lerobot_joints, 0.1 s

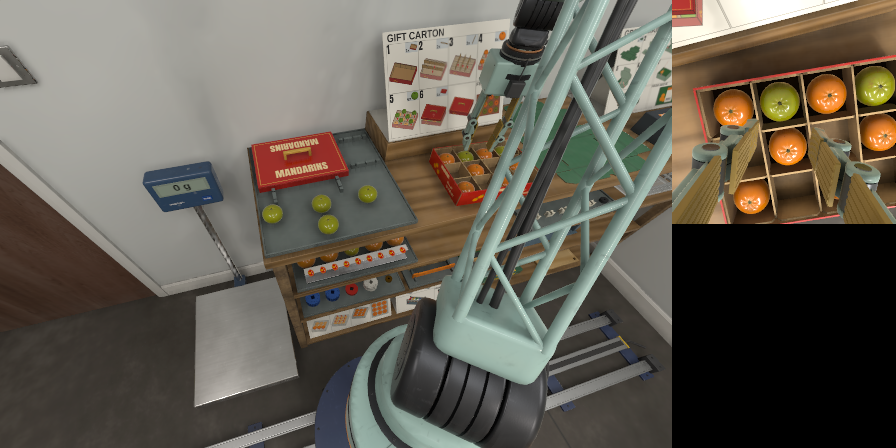R joints 54 30 111 -1 39 -16, 438 -571 116, 0 -2 -100, -60 -80 1, 58. Torso joints 78. Camera 44 171 640, 53 -32 -79, -52 -86 0
{"j1.pos": 54.2, "j2.pos": 29.8, "j3.pos": 110.6, "j4.pos": -1.0, "j5.pos": 38.7, "j6.pos": -16.2, "grip.pos": 33, "t1.pos": 77.8}

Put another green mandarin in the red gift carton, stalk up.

{"j1.pos": 52.5, "j2.pos": 28.6, "j3.pos": 113.1, "j4.pos": 0.3, "j5.pos": 38.2, "j6.pos": -24.5, "grip.pos": 33, "t1.pos": 77.8}
